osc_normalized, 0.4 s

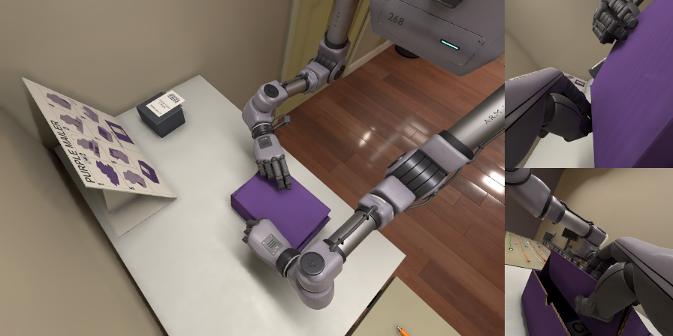R 399 -48 120, 22 68 -70, 51 54 67, 35, tips 17 26 123, 23 77 126, 5 75 123, -12 42 63, -27 38 56. L 536 -14 64, -2 -51 -86, 3 86 -52, 0, tips 15 -41 124, 21 -51 125, 5 -49 124, -12 -41 61, -27 -39 55. Base. Camera 718 121 746, -39 -35 -85, -72 69 4

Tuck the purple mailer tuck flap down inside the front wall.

[-0.002, -0.001, 0.000, 0.000, 0.000, 0.000, -0.33, -0.020, -0.234, 0.025, 0.006, 0.096, 0.007, 0.000, 0.101, 0.018, 0.000, -0.005, 0.038, 0.000, 0.000, 0.028, 0.000, 0.000, 0.000, 0.000, 0.000, 0.000, 1.00, 0.000, 0.000, 0.000, 0.000, 0.000, 0.000, 0.000, 0.000, 0.000, 0.000, 0.000, 0.000, 0.000, 0.000, 0.000, 0.000, 0.000, 0.000]
